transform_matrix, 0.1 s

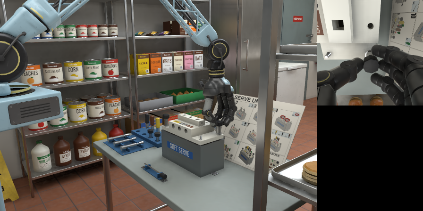R 716 -314 202, 4 -3 -100, 97 -23 5, 25, tips 0 -23 175, 30 10 175, 0 25 178, -30 13 175. Base. Camera -203 -892 527, 69 68 -23, 70 -72 -3
matrix: 0.234 0.971 0.042 0.716 0.972 -0.232 -0.034 -0.314 -0.023 0.048 -0.999 0.202; gripper: 0.025; thumb: 0.000 -0.023 0.175; index: 0.030 0.010 0.175; middle: 0.000 0.025 0.178; ring: -0.030 0.013 0.175
base: 0.000 0.000 0.000

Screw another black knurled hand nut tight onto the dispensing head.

matrix: 0.631 0.775 0.017 0.719 0.775 -0.630 -0.055 -0.315 -0.032 0.048 -0.998 0.203; gripper: 0.010; thumb: 0.000 -0.009 0.170; middle: 0.000 0.011 0.174
